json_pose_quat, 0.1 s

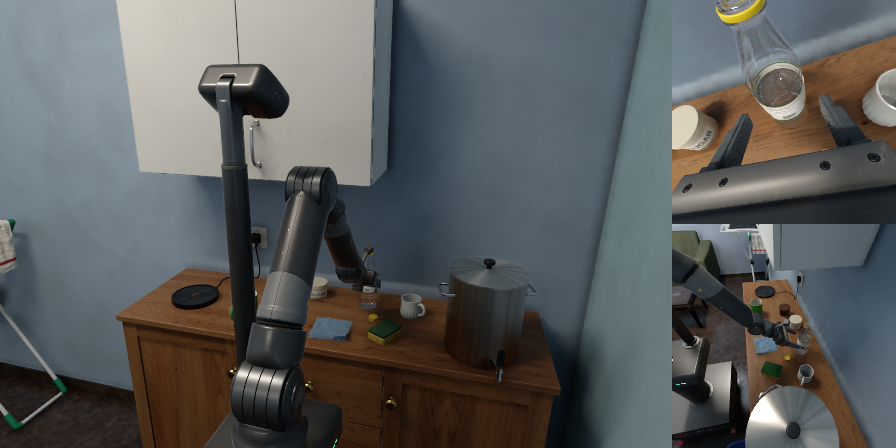R 73 706 110, 3 82 -57, 100 -4 0, 82. Camera 383 -641 765, -28 91 -31, 96 29 0
{"arm": {"position": [0.073, 0.706, 0.110], "rotation": [0.321, -0.639, -0.616, -0.332], "gripper": 0.082}}

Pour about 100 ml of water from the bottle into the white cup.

{"arm": {"position": [0.075, 0.737, 0.089], "rotation": [0.321, -0.638, -0.616, -0.332], "gripper": 0.081}}
